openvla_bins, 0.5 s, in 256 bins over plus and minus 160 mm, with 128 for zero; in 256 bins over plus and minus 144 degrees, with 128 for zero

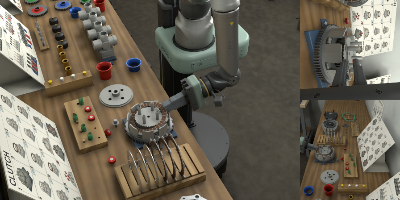R 54 21 1358, -89 46 -5, -29 -63 -72, 12. Base. Camera 1024, -5 -73 -68

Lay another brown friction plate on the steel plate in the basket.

138 122 128 128 128 128 21 128 128 128
